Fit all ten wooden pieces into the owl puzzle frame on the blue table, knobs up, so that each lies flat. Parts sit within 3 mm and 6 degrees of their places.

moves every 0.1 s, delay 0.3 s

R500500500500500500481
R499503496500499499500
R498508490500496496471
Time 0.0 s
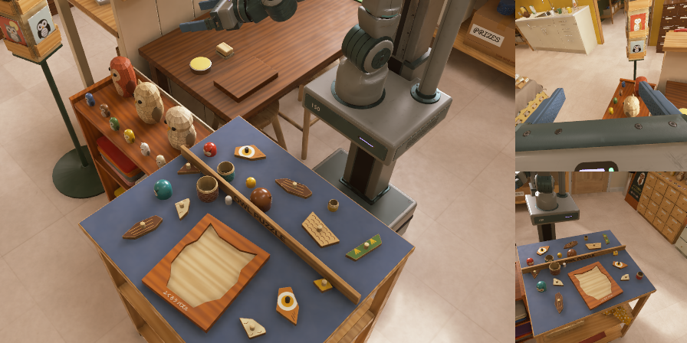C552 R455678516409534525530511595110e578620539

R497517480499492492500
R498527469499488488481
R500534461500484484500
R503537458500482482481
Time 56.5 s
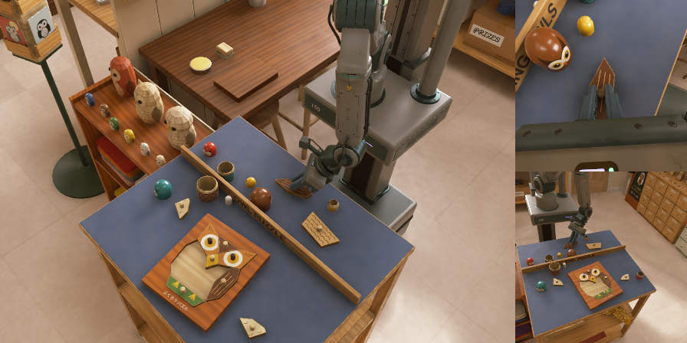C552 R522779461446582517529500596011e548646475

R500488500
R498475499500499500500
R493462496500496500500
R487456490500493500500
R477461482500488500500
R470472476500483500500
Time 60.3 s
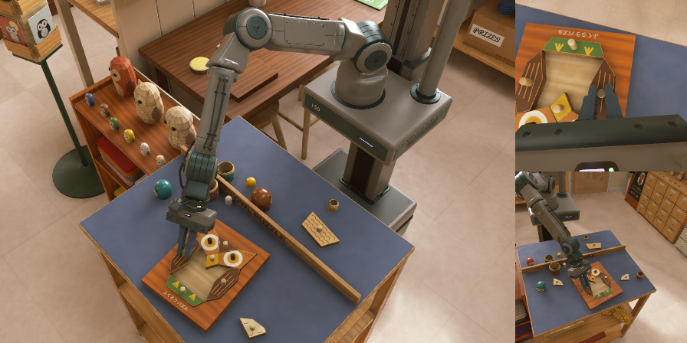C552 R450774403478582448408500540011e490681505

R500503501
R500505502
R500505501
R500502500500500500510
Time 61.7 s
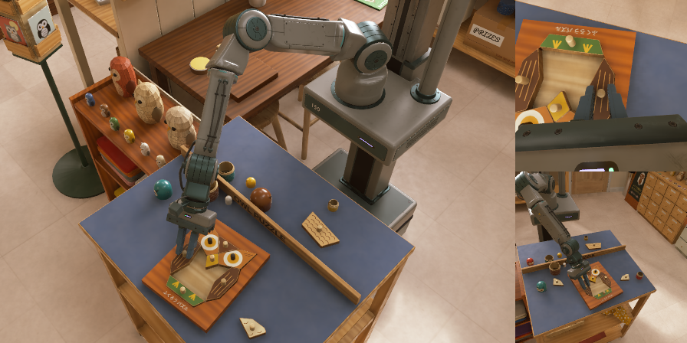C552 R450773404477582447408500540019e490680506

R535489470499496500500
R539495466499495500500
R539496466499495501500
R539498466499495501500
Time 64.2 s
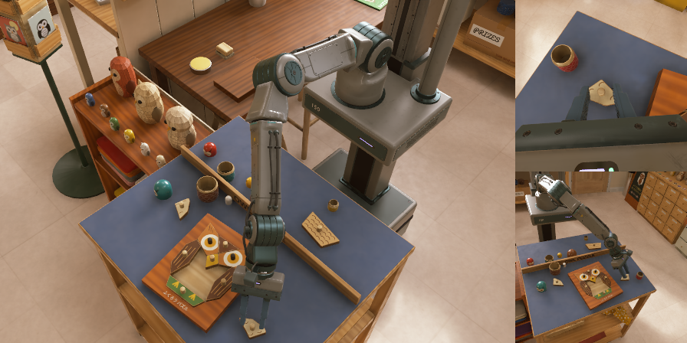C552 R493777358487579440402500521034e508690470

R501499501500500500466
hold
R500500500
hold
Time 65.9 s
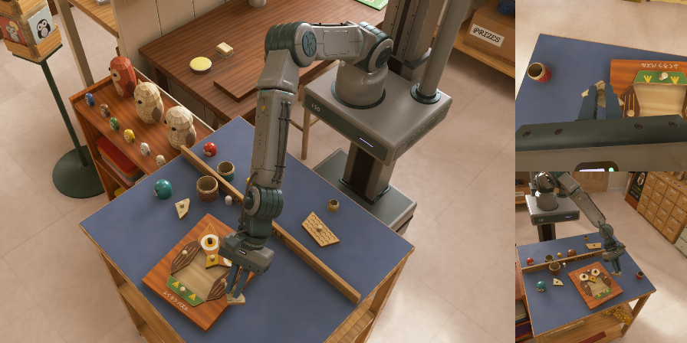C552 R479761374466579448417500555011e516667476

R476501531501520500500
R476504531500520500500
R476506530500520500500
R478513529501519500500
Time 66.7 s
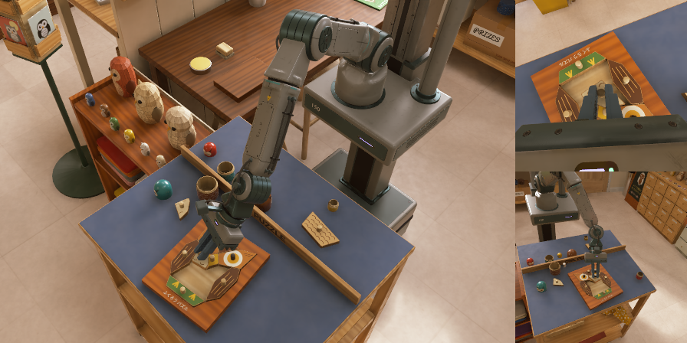C552 R459766399444579475459500591011e522663474

Re499502499
hold
hold
R500501497500501500500
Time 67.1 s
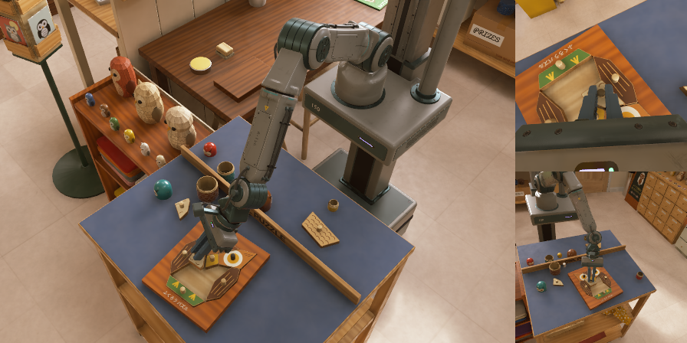C552 R458771401444579476462500593011e521666473

R500503496
R501506497
R500507499
R500507501
R501507503
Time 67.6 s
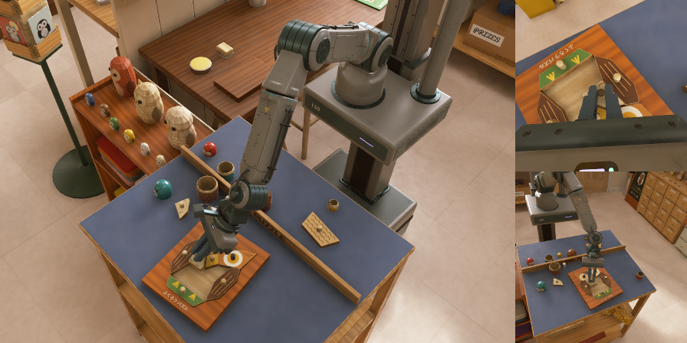C552 R458772400443579477463500593011e521667472

hold
R500502501500500500510
R500503500500500500508
hold
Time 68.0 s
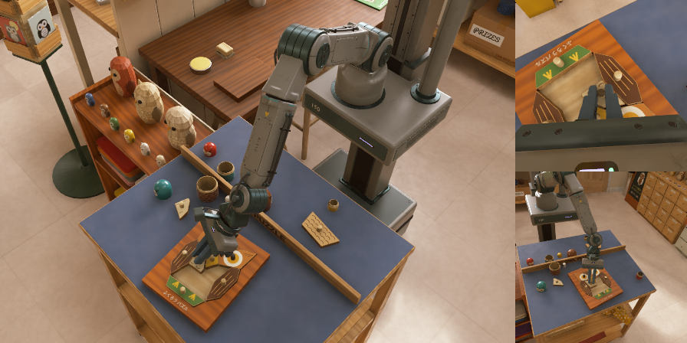C552 R458775401443579477463501593011e522668471

hold
hold
hold
R500490500
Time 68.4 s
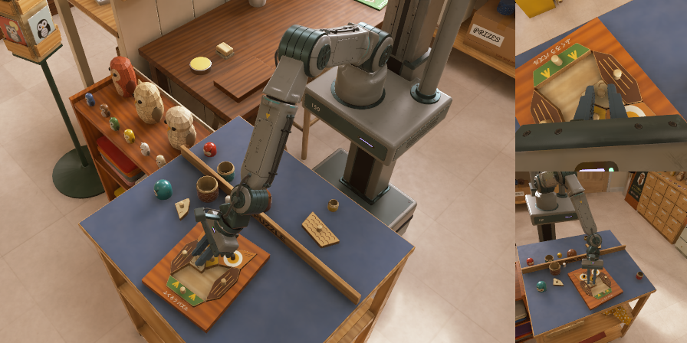C552 R458776401443579477463500593019e522669470

R500482501
R499477504500502500500
R497478509501507500515
R495482520501516500500
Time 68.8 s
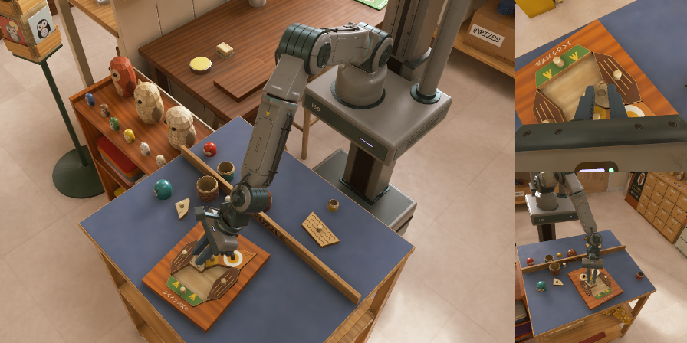C552 R458772401443579477463501593019e522666472

R492488531500524500500
R491494536500529500500
R492496536500530500500
R492499536501529500500
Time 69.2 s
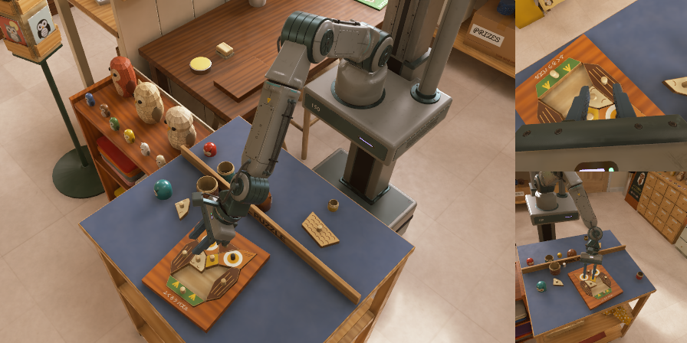C552 R456765409439579490483500599034e524662474

R492499537501529500500
R492501537501529500500
R492502536500529500500
R493506534500528500500e487512501
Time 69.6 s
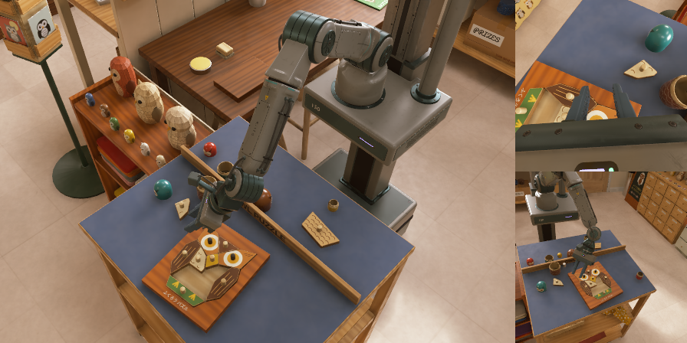C552 R452764424441579516526500596034e523663474

R494509530501524500500
R496512519501515500500
R499512508500507500500
R500508503
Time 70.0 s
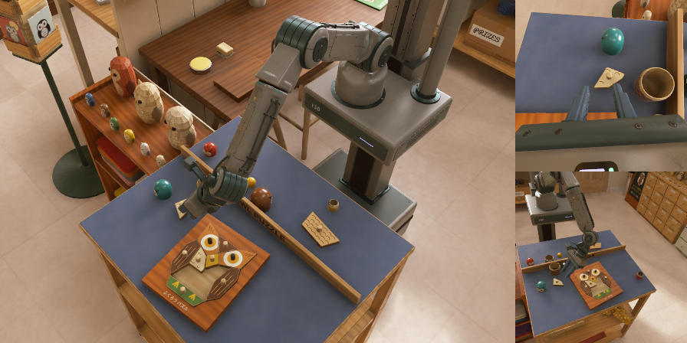C552 R449766439452579538562500578034e519667474

hold
hold
hold
R496505503
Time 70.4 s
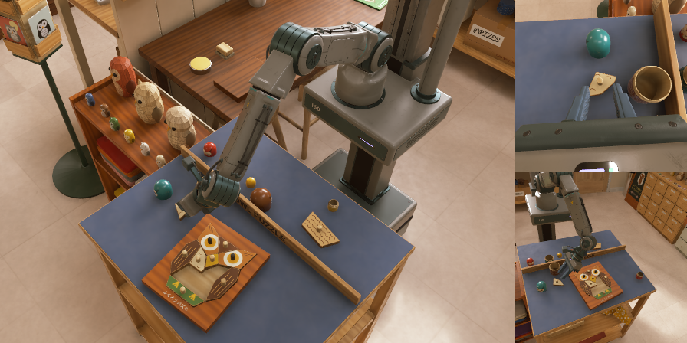C552 R449769441454579541567500574034e517670473

R491511506
R487517509
R487519510
R492516507
R496512503
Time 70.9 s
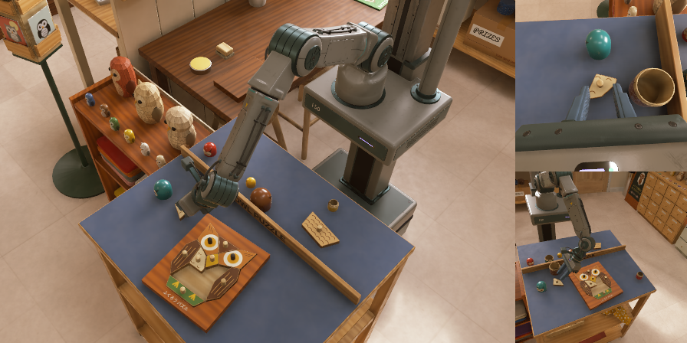C552 R446772442454579541567500575034e515672473

R499506501
R499502500
hold
R500500500500500500466
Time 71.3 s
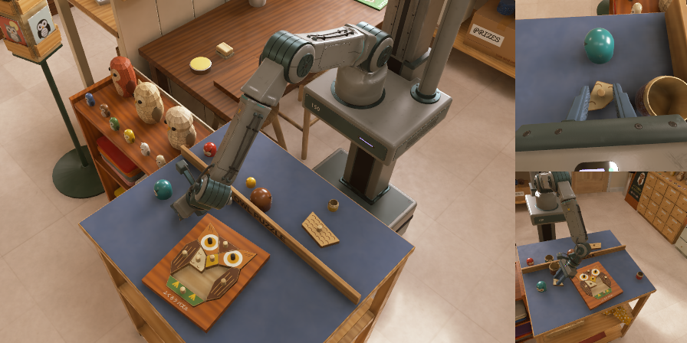C552 R443779445454579541567500575034e513676473

hold
hold
hold
hold
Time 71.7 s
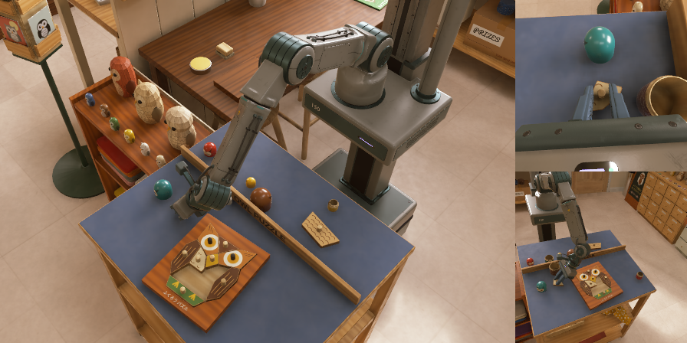C552 R443779445454579541567500575011e513676473

hold
R500493500
R501484499500499500500
R503471494500494500500
R505464488500487500500
R509469481500480500500
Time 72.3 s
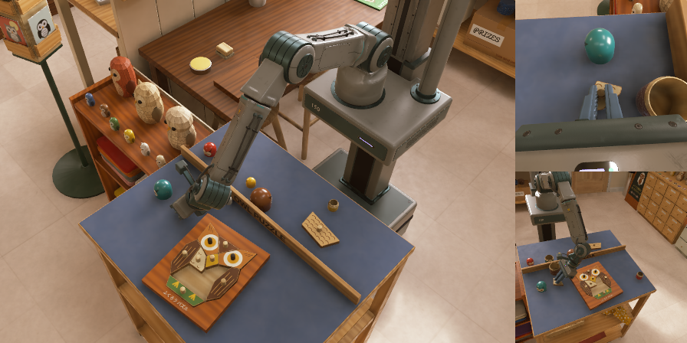C552 R443776445454579541566500575010e514674474

R511481476500474500500
R512490473500471500500
R512493472500471500500
R513495473500472500500
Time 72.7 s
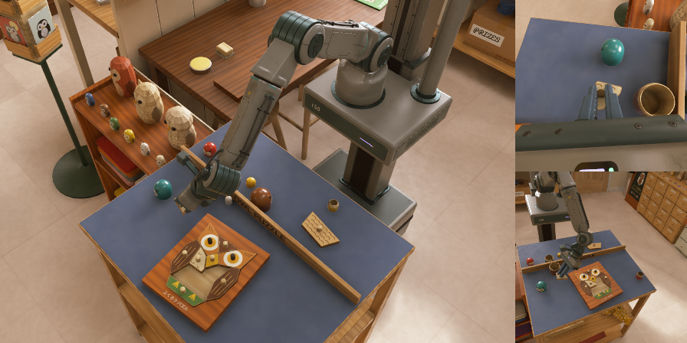C552 R447764437445579527543500590010e520662477

R513496473499471500500
R513498473499471500500
R513498473500471500500
R513499473500471500500
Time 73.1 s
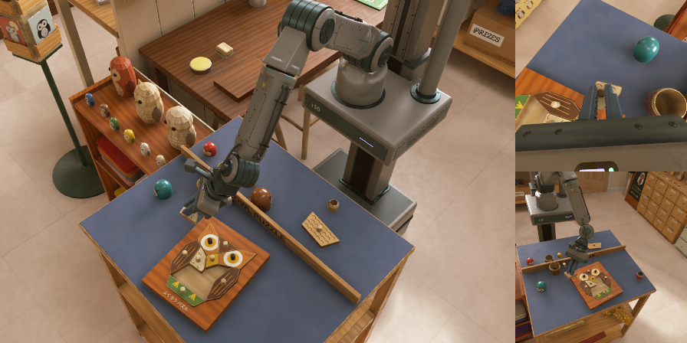C552 R452761426438579501502500600010e524656479

R513499473500471499500e495496509
R513500474499471499500e492499509
R513501473499472500500e491501507
R514502473499471500500e488504507
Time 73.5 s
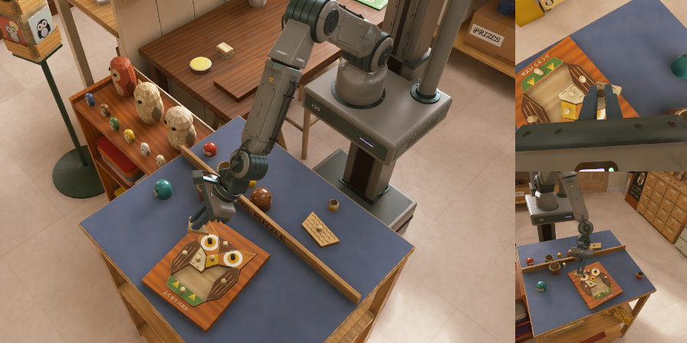C552 R458761414444579476460499592010e524653482

R515503473500471500500
R514505474500471499500
R514507474500472499500
R512513477499474500500
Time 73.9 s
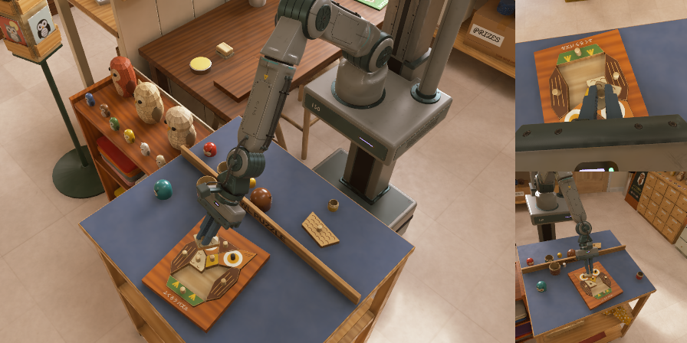C552 R464762403459579455426500567010e519655485

R511518480499478500500
R507518488499486500500
R501515496
R501508499
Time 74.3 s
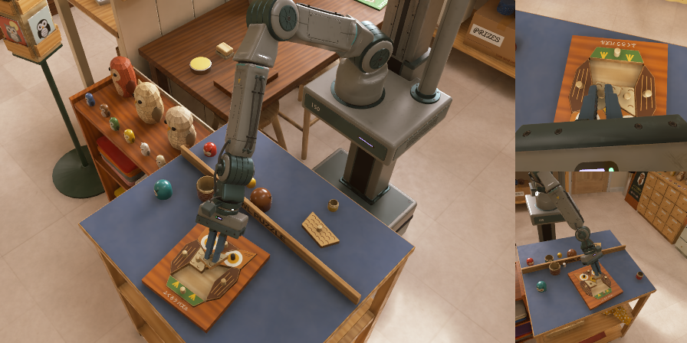C552 R470767393478579443406500535010e501669495

R501504500
hold
hold
R499501500
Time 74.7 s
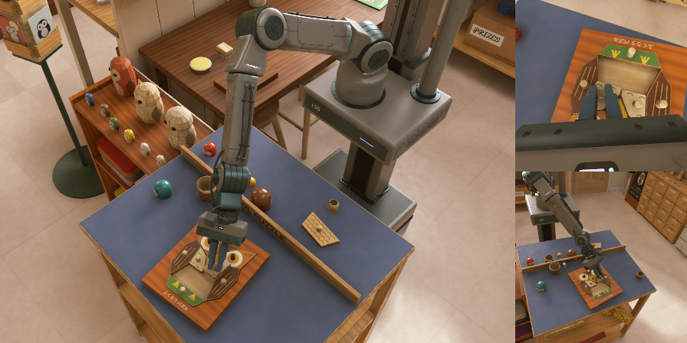C552 R470771391481579441405500531010e498673495

R499503500
R499506501
R499507501
R500505500
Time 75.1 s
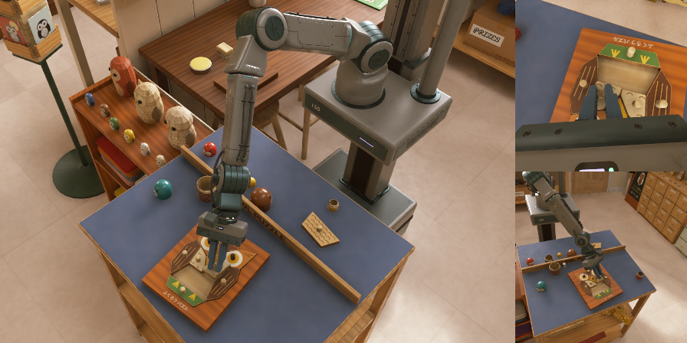C552 R470772391481579441405500531010e498673495

hold
hold
hold
R500503500
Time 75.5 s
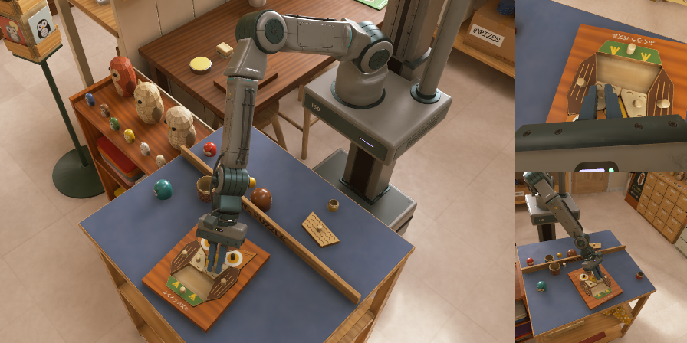C552 R470774392481579441405500531010e498674494

R500506500
hold
R500502501500500500510
R501500501500500500509
R501500500
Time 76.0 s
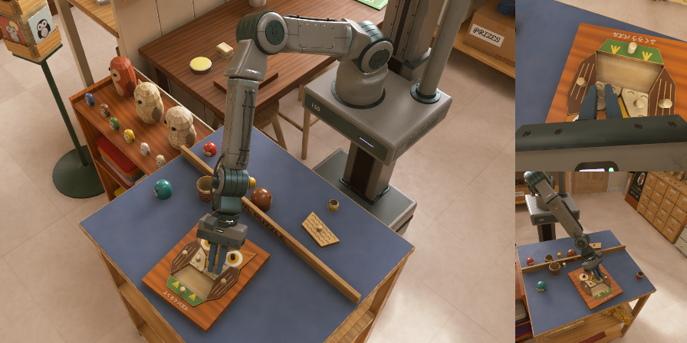C552 R470776392481579441405500531010e499675493

hold
hold
hold
hold
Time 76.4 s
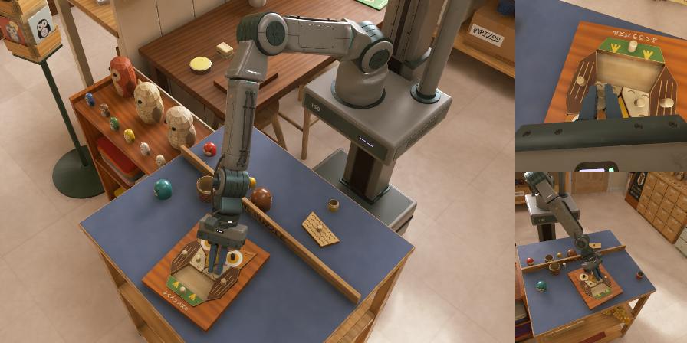C552 R470776392481579441405500531010e499674492

hold
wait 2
R500491500
R500482500
R503478503498498500500
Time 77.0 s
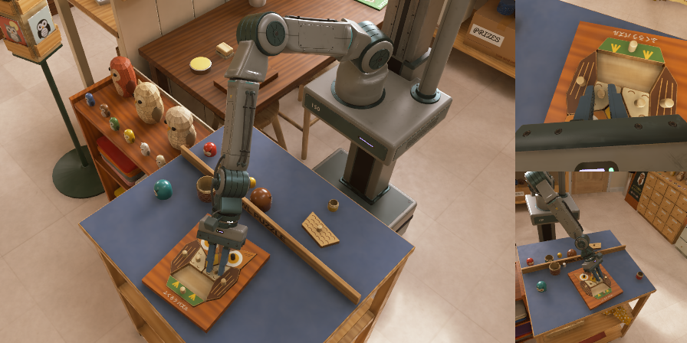C552 R470776392481579441405500531019e499674492

R508479505496495501515
R518484510490488503500
R528488515485482503500
R534491520483479501500
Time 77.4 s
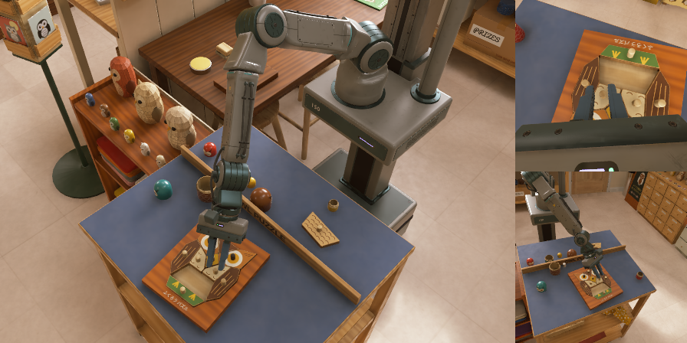C552 R471768393482577439404500528025e498670498

R533494522483478501500
R534497523485477499500
R538498523488475498500
R541498523492473498500
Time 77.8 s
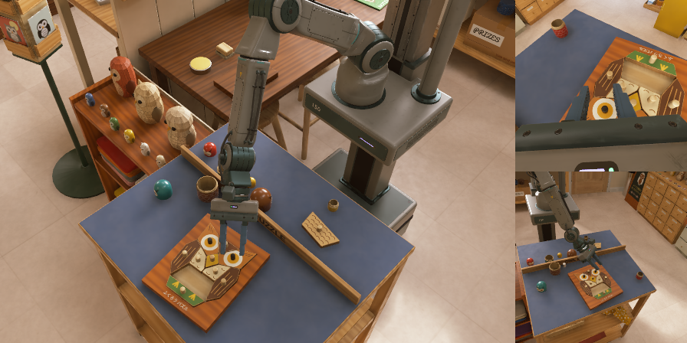C552 R484764400501560420400500499034e504660499

R542498524496472499500
R542500524501473501500
R541501523506473503500
R539502522509474506500
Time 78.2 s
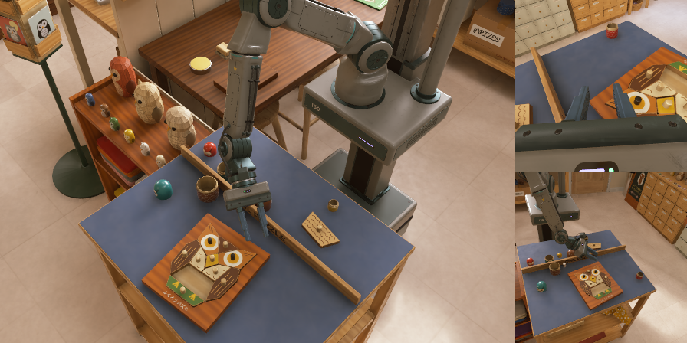C552 R501763411533550420407500462034e501662505

R538502520511475508500
R536503519512477511500
R533504519512478513500
R530506517511480514500
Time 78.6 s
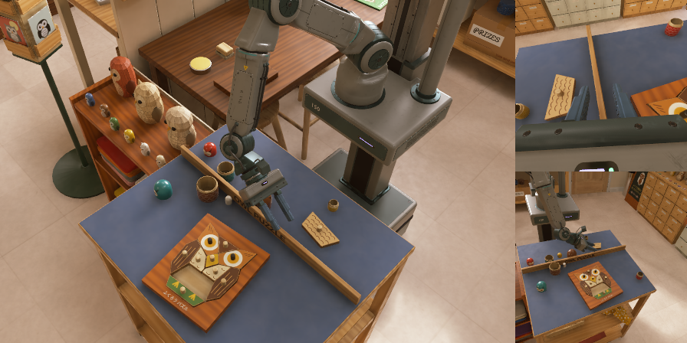C552 R518763420554561442427500431034e509655499

R526509515509483513500
R517511510506489509500
R508511505503494505500
R502508502
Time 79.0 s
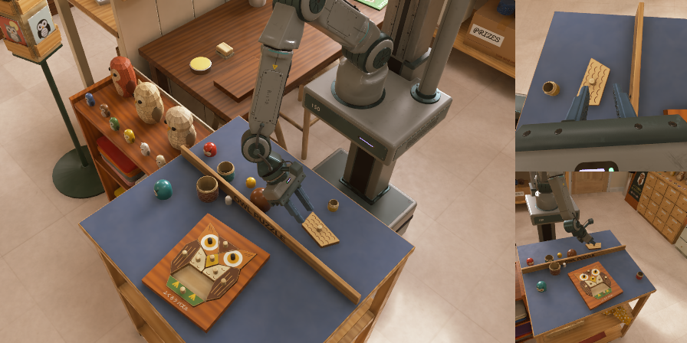C552 R530766428554579469450500413034e522648492

hold
hold
hold
R504505496
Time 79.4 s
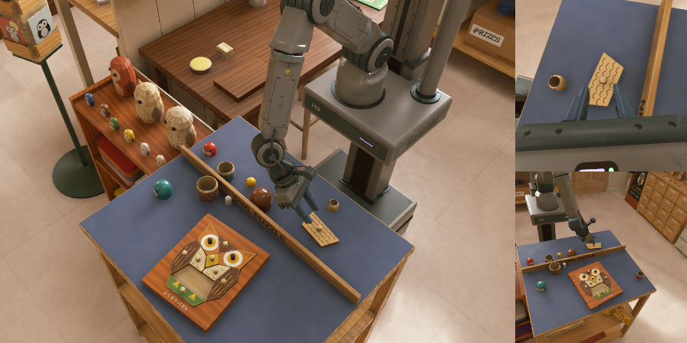C552 R533769429552582474455500411034e524648489

R509511493
R513517491
R513519491
R509517493
R505512496
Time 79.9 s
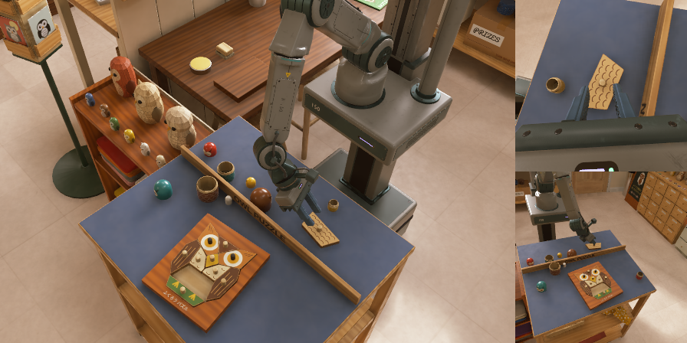C552 R535772427552582474455500411034e523651486

R502506499
R500502500
hold
R500500500500500500466
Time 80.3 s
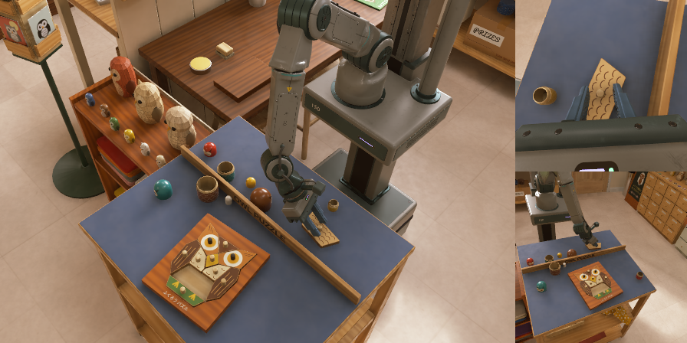C552 R539779425552582474455500411034e521655483

hold
hold
hold
hold
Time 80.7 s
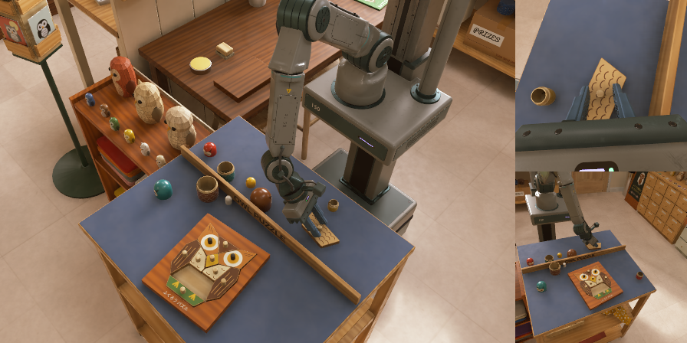C552 R539779425552582474455500411011e521655483

hold
R499492500
R498483499500502500500
R492472496500508500500
R484466492500516500500
R476471488500523500500
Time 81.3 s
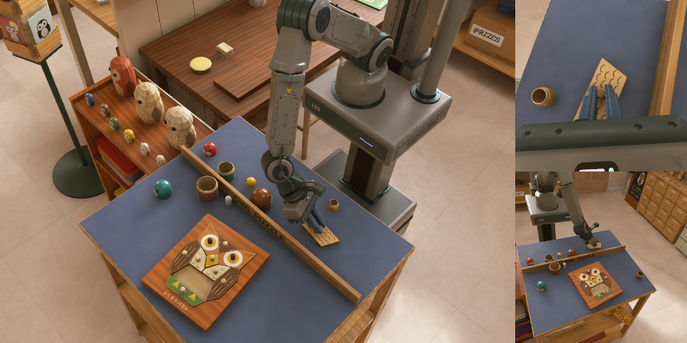C552 R538777425551582474455500411011e523653485

R471482486500528500500
R469490484500531500500
R468493485500531500500
R469495485500531500500
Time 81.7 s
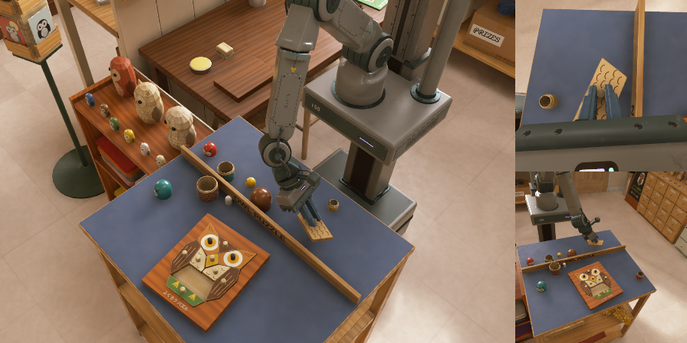C552 R531765421543582462433500426011e527645491

R468496485500531500500
R468497485500531501500
R468497486500530501500
R469498486501530500500
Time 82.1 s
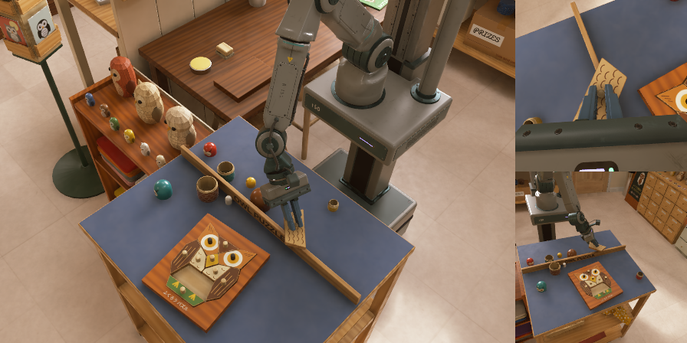C552 R517762414522582447407501463011e528643493

R469499486501531500500e494505498
R469499486500531501500e478511506
R467499487500530501500e476514504
R467498486500530500500e488513494
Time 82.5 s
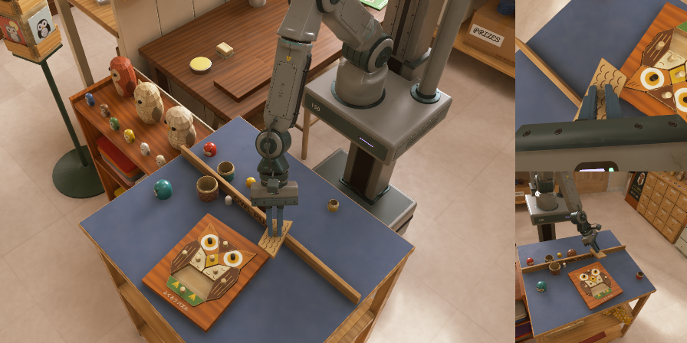C552 R504761408496582443400501508011e527644492

R469499486500530500500e497513485
R469499486500531501500
R468500487500531501500
R469501487500530500500
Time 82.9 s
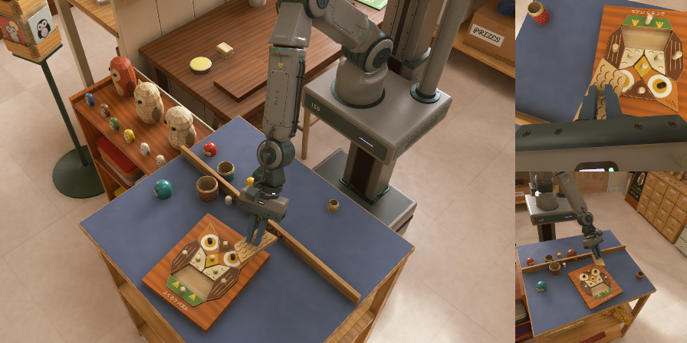C552 R490761402472582451414501551011e521650490

R470501487500530500500
R470502487500531501500
R470503487501531501500
R470504487501530501500
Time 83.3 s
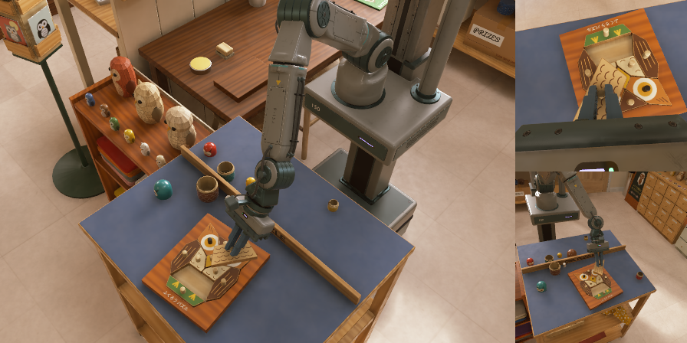C552 R477761396453582468445501583011e521658480

R470506488500529501500
R472512489500527501500
R477517490500524501500
R486518494500515500500
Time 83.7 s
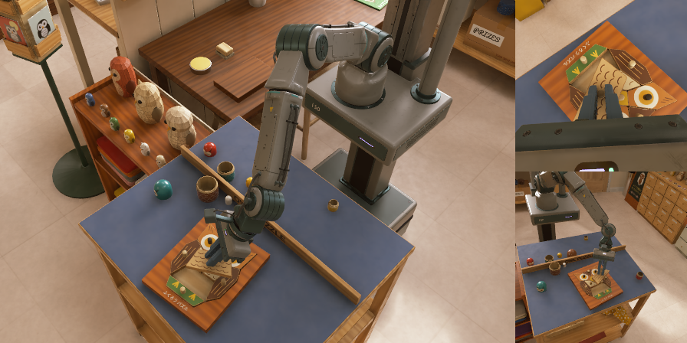C552 R464763391444582493487500599011e520675467

R494514498
R498507500499501501500
hold
hold
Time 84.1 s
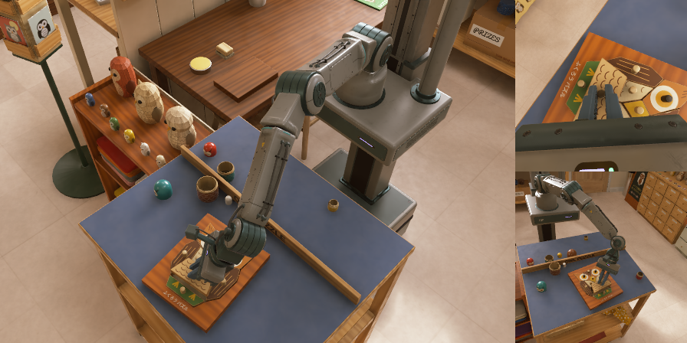C552 R456770388444582510516499599011e521693459

hold
hold
hold
R499501501
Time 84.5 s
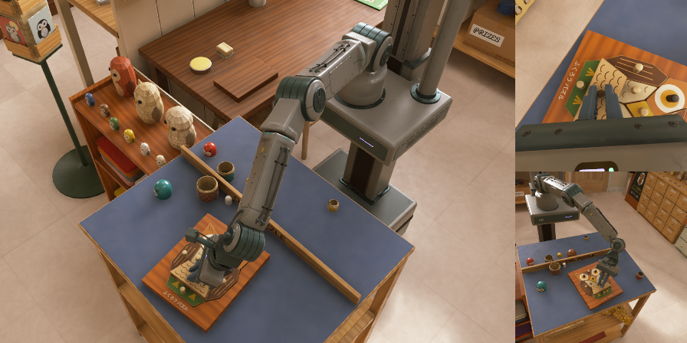C552 R456771388444582509516500599011e521693459

R499503501
R499506501
R500507500
R500505500
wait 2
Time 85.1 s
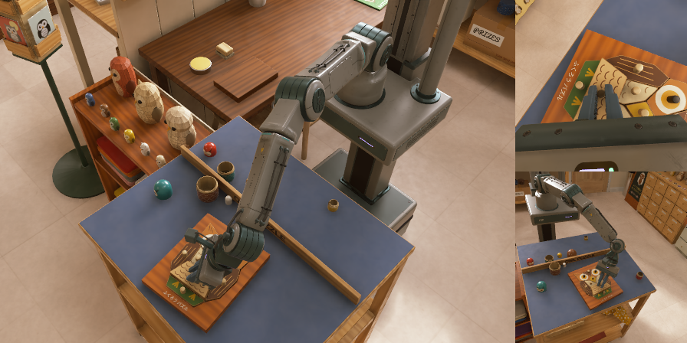C552 R456773388444582509516500599011e520694459

hold
R500502500
R501505500
hold
R500502500500500500510
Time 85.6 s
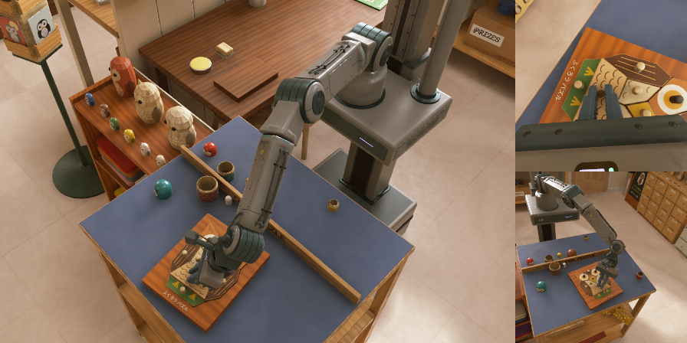C552 R456774388444582509516500599011e520695459

R500500500500500500508
hold
hold
hold
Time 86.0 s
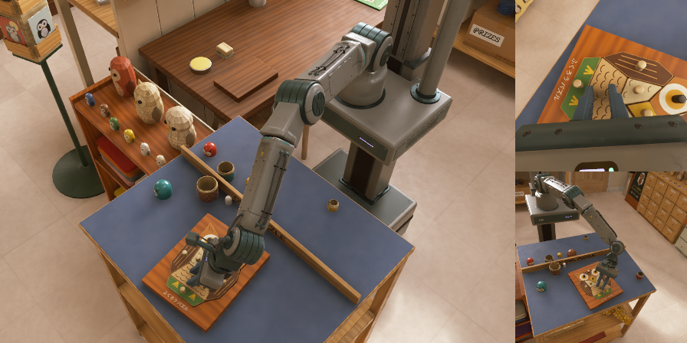C552 R456775388444582509516500599019e521696459

hold
R500492500
R500482500
R500472501
R501467501500499500540
R505463503500497500540e499471512
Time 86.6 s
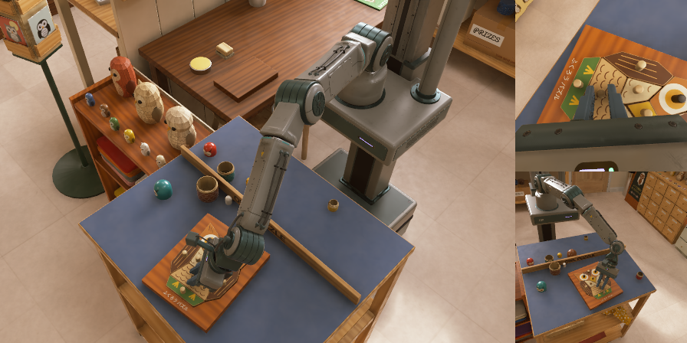C552 R456773388444582509516500599019e521694459

R511461507500494500540
R519467512500490500540
R527477515500487500536
R531487518500485500500
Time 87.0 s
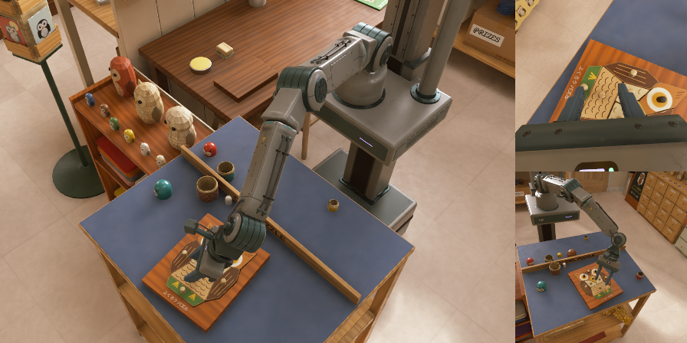C552 R458759389443582507513500599072e521681464

R532493519500484499500
R531497519501484499500
R529499516501486500500
R522500512500489500500
